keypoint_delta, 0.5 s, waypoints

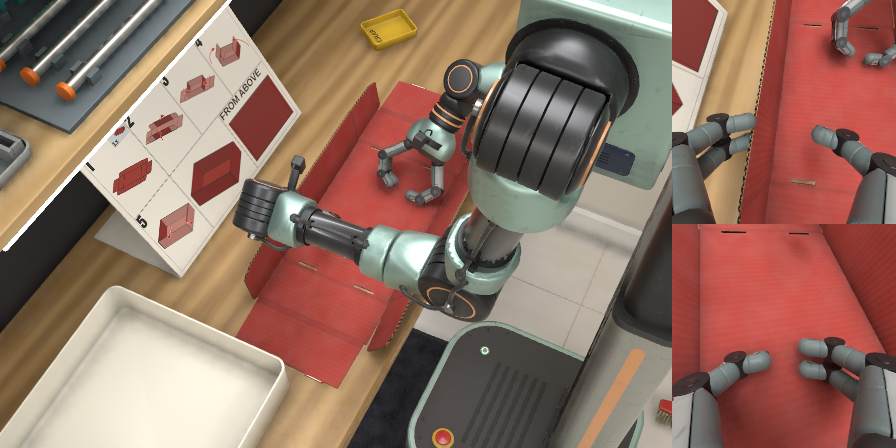R 49 1193 881, -53 71 -46, -77 -18 62, 24, tips 0 -21 129, 12 21 130, -12 21 129. L -112 1128 807, 19 80 57, 91 6 -40, 53, tips 0 35 133, 12 -34 132, -12 -36 134. Base. Camera 1202, -4 82 56, 100 5 0

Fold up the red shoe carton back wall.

R504514500509502493496500502t500495503i500500500m500506508 L523510489542472493559491505t500500500i500504501m500502500 B499500500
